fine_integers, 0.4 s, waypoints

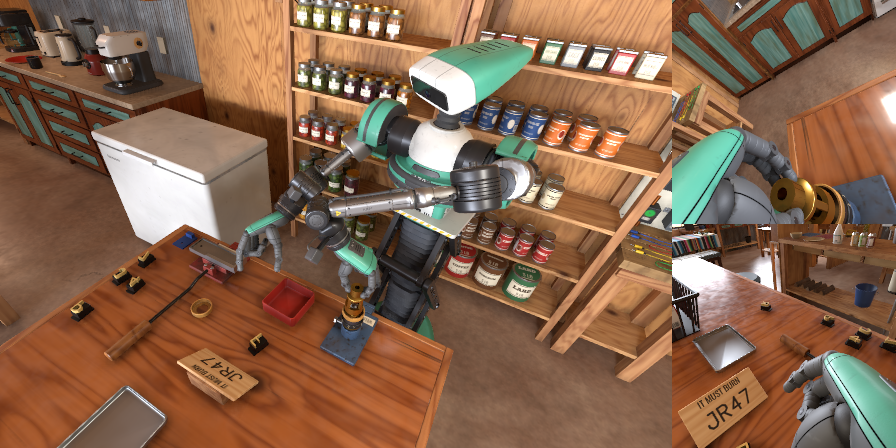R 611 -142 212, 47 41 -78, 66 -75 0, 48, tips 15 4 125, 15 90 126, 6 43 74, -10 40 66, -21 39 60. L 490 62 182, 1 0 -100, 46 -89 1, 21, tips 15 -29 124, 24 -65 125, 6 -65 125, -10 -43 56, -22 -42 51. Base. Camera 944 328 794, -62 -47 -62, -64 77 6
61135,-14190,21174,-25871,-9723,-9113,4774,1543,383,12464,1531,9012,12580,633,4302,7377,-973,4020,6606,-2131,3911,5958,49011,6210,18199,30471,7409,74,2087,1482,-2877,12389,2375,-6478,12505,625,-6451,12482,-990,-4308,5611,-2194,-4195,5097,0,0,0

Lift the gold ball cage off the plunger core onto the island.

61100,-14180,21200,-25871,-9725,-9120,4839,1530,320,12496,1535,9032,12578,631,4303,7388,-977,4024,6659,-2097,3888,6012,49779,7237,22314,31340,587,58,631,1647,-5032,11627,2127,-5266,12107,524,-5505,12115,-1012,-4252,5593,-2143,-4153,5127,3,7,0
